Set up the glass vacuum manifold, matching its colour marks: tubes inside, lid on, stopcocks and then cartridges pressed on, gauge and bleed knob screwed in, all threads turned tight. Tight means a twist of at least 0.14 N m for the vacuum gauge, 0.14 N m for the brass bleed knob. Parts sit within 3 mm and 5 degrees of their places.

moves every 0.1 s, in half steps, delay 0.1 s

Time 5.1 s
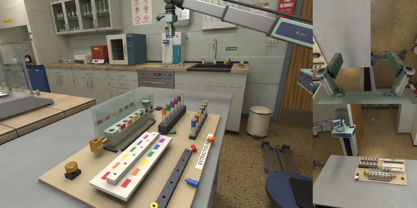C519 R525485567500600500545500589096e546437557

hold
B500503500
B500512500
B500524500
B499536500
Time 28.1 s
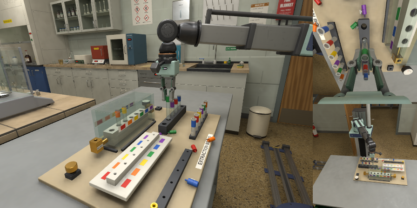C519 R509545404500600500410500544015e534493404

R481362499
R460380498
R424412495
R393444493
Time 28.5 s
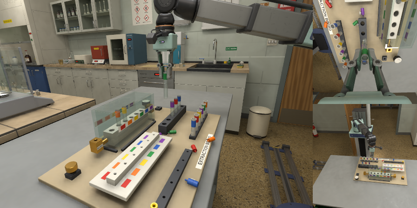C519 R506524404500600500410500544015e531474404

R366480492
R353508491
R363540491
R386564493
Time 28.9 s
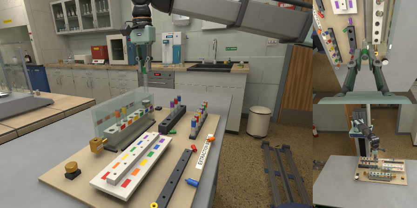C519 R486520402501600500410501544015e513468403

R422586494
R456594497501500502500
R481584499
R494564500
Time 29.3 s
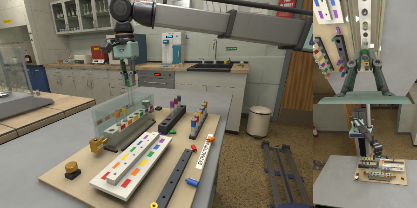C519 R474533401501600500410501544015e498478401

R498536501
R500518500
hold
hold
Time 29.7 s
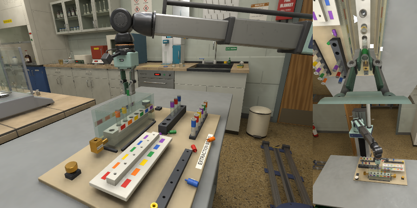C519 R473539401500600500410500544015e498485401

hold
R500508500
R500516500
R500534500
R500548500
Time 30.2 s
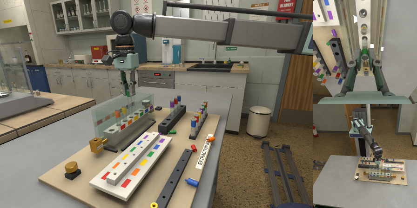C519 R473541401500600500410500544015e498486401

R500558500
R500562500
R500552500
R500538500
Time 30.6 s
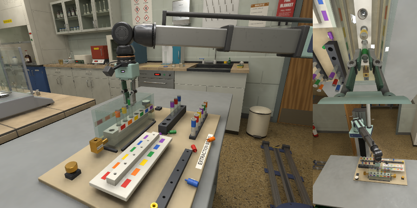C519 R473549401500600500410500544015e498493401

R500522500
R500512500
hold
hold
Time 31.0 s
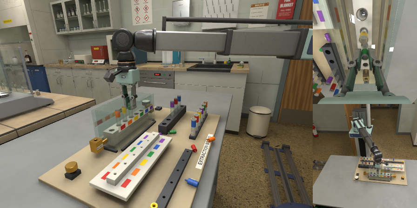C519 R473553401500600500410500544015e498497401

hold
R500502500500500500513
hold
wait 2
R500496500
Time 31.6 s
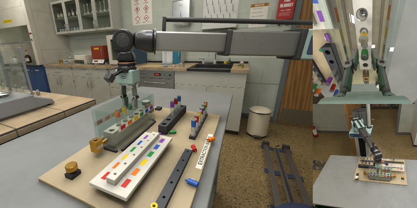C519 R473553401500600500410500544028e498498401

R500482500
R498462501
R500430500
R505408503500500500506
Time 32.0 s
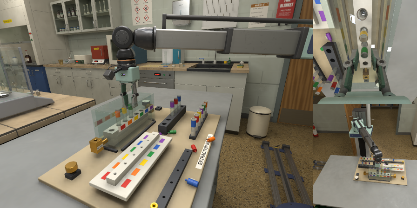C519 R473550401500600500410500544028e498496401

R522408507
R549428514
R587462525
R621494534
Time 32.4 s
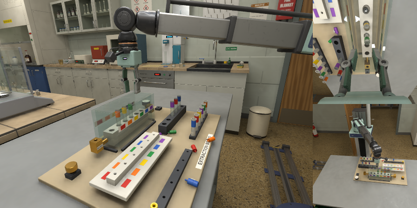C519 R477537403500600500410500544034e501484402

R645516540
R656526544
R648536542
R629544536
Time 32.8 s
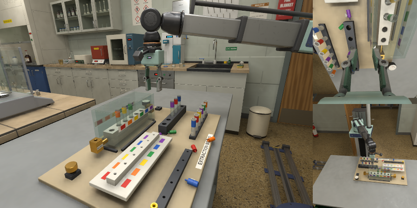C519 R499539409500600500410500544034e521485407

R592548526
R555546514
R525546508
R509546504
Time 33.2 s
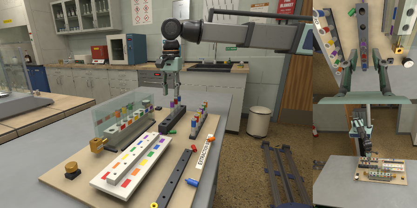C519 R513546413500600500410500544034e538491411

R502546501
R502546499
R500538500
R500530500500500500478
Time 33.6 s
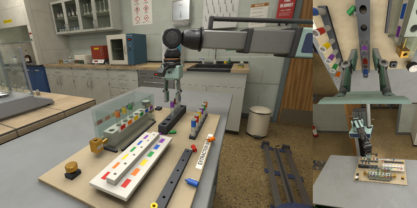C519 R514553413500600500410500544034e539497412

R500518500
hold
hold
hold
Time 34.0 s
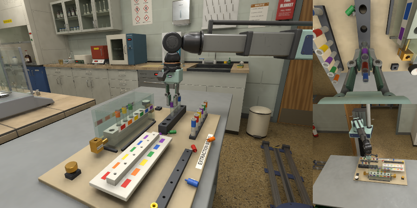C519 R514556413500600500410500544015e539500412

hold
R500502500499500498496
hold
R500494500
R500480500500500500500
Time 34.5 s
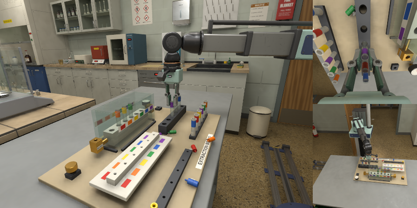C519 R514556413500600500410500544015e539500412

R500450500
R500414500
R496384501
R488364501
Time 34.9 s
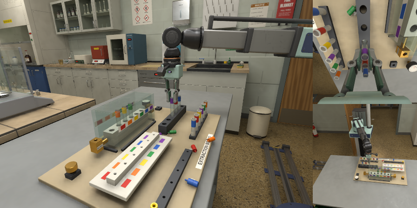C519 R514550413500600500410500544015e539495412

R466362505
R437372510
R405392517
R379414519
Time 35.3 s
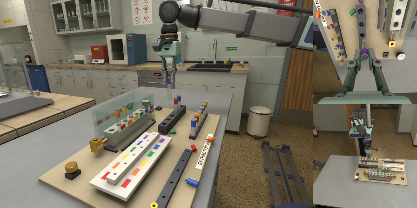C519 R510529414500600500410500544015e534477412

R373444521
R379476519
R401516516500500500500
R429554513
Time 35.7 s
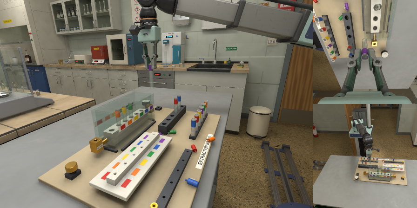C519 R491518417501600500410501544015e515467415

R454586508
R476602504
R490596503
R498576501
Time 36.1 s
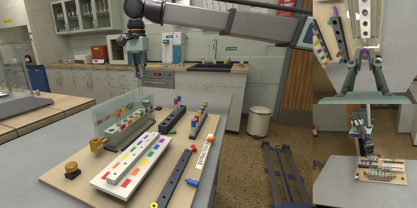C519 R482529418501600500410501544015e506476416

R500550500
hold
R500512500
hold
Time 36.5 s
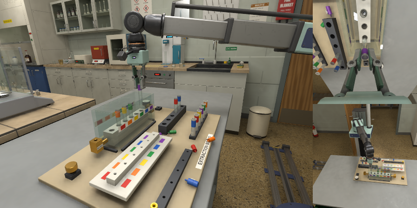C519 R482538418501600500410500544015e506485416

hold
hold
hold
R500506500
R500516500
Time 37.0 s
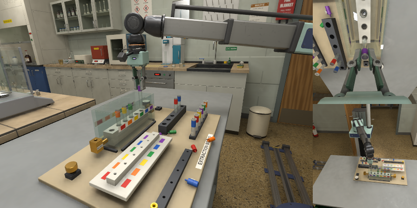C519 R482539418500600500410500544015e506485416

R500532500
R500548500
R500558500
R500560500
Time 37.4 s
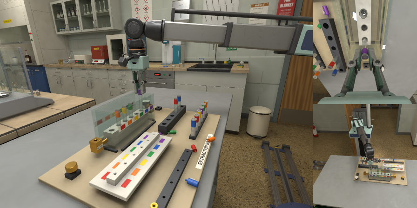C519 R482544418501600500410501544015e506489416

R500552500
R500538500
hold
R500510500
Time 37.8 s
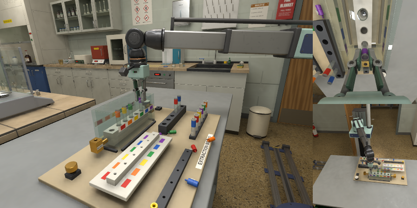C519 R482552418501600500410500544015e506496416

hold
hold
R500502500500500500513
hold
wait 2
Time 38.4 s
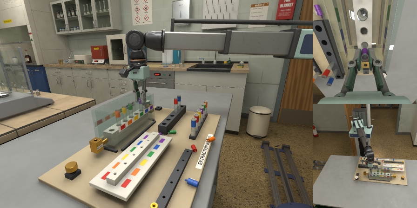C519 R482552418500600500410500544015e506497416

hold
hold
R500496500
R500482500
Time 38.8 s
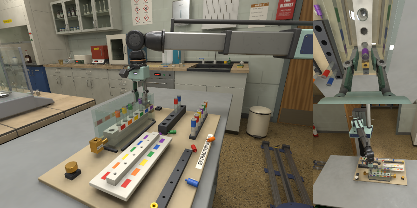C519 R482553418500600500410500544028e506497416

R500460500
R502430499
R507408502500500500506
R525410508
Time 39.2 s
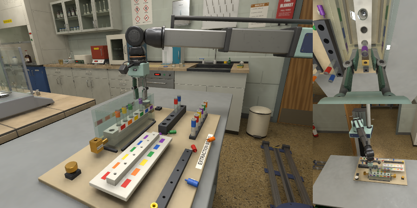C519 R482548418500600500410500544028e506493416

R552432517
R591466530
R624496540
R649516548
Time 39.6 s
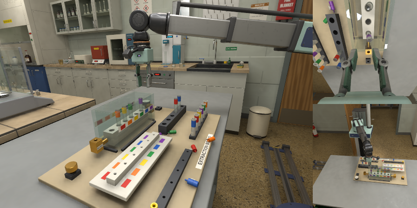C519 R488536421500600500410500544034e512483418

R657528548
R649536546
R629544541
R593546529
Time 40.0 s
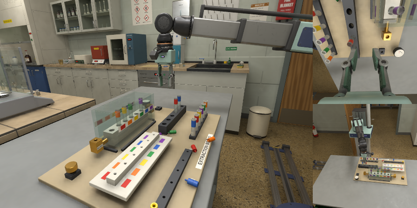C519 R511539428500600500410500544034e535486424

R556546518
R527546507
R511546503
R502546501
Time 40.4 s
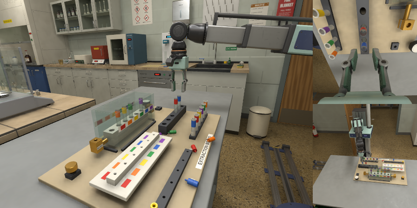C519 R523547432500600500410500544034e547492427

R501546502
R500540500
R500530500500500500478
hold
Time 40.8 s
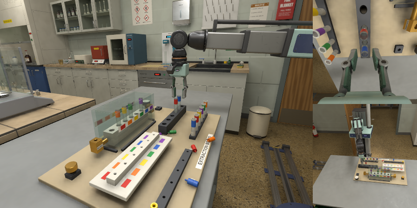C519 R523554432500600500410500544034e548498428

hold
hold
hold
hold
R500484500500500500496
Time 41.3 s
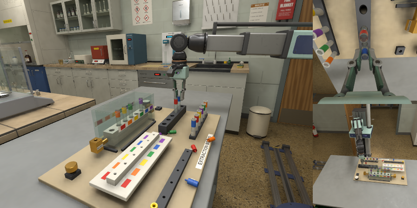C519 R523556432500600500410500544015e548500428

R500462500
R500420500
R496384499
R486358493
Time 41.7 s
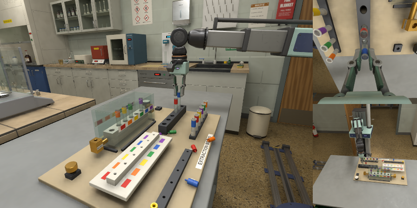C519 R523549432500600500410500544015e548496428

R469348485
R441362472
R415384458
R384420446500500500500
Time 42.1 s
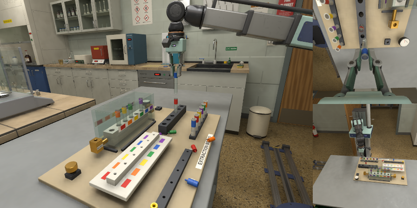C519 R518526430500600500410500544015e544477426

R363454437
R351486430
R349512428
R360538431
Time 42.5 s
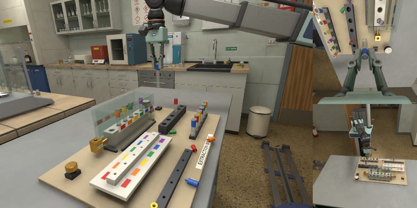C519 R497519420501600500410500544015e524468419

R379560441
R414582456
R448592474
R474584488
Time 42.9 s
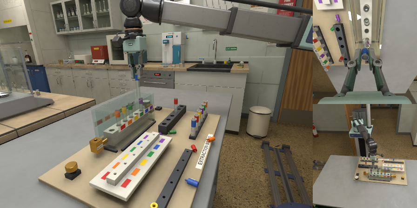C519 R479528411501600500410500544015e505474410

R490566494
R497540497
hold
R500508500
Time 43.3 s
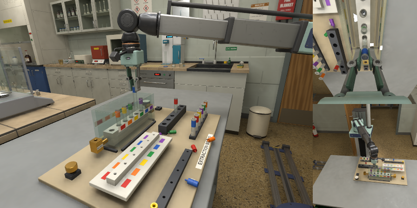C519 R477538410500600500410500544015e502484409

hold
hold
hold
R500506500
R500516500
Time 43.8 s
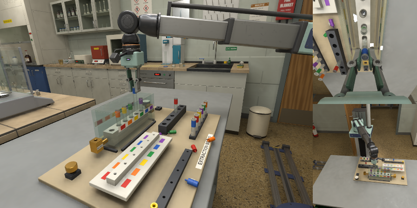C519 R477539410500600500410500544015e502485409

R500532500
R500548500
R500558500
R500560500
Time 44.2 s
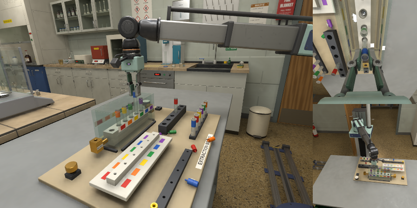C519 R477544410500600500410500544015e502489409

R500552500
R500538500
R500522500
hold
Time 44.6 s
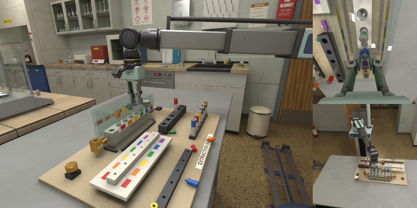C519 R477552410500600500410500544015e502496409

hold
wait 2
R500502500500500500513
hold
hold
